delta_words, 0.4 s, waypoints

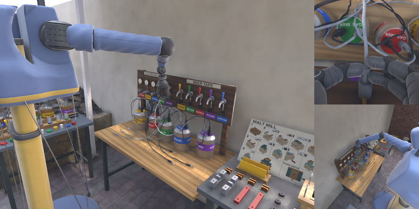R 71 486 1659, 12 99 9, -70 2 71, 5, tips 0 -16 160, 15 9 160, -15 14 162. Base. Camera 845, 1 31 95, 100 -2 0

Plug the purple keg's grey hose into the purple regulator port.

R right 2 away 2 tipaway 0 open 20t500492499i500513500m500508498 B500500500
